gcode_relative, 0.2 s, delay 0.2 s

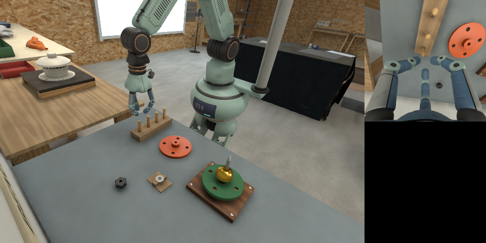R 450 -54 937, -1 1 -100, 22 98 1, 25, tips 0 -20 147, 18 10 146, -18 11 147. Base. Camera 846 460 1312, -67 -51 -55, -65 76 9

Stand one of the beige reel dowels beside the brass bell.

G91 G1 X0.0 Y-0.3 Z-0.6 A0.2 B0.2 C-0.5 S24.6
